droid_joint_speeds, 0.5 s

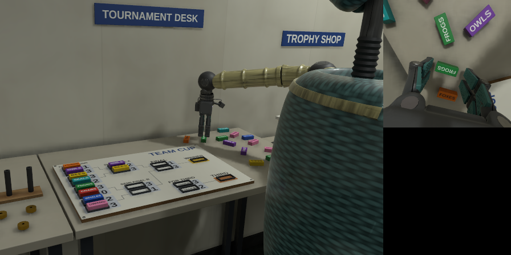R joints 101 46 69 75 101 80 -18, 891 -401 36, 0 0 -100, -69 72 0, 70. Torso joints 548. Base. Camera -266 729 545, 71 -64 -29, -66 -75 5

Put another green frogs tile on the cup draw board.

[-0.04, 0.00, -0.02, 0.00, -0.01, -0.05, 0.02, 0.37, 0.000, 0.000, 0.000, 0.000]
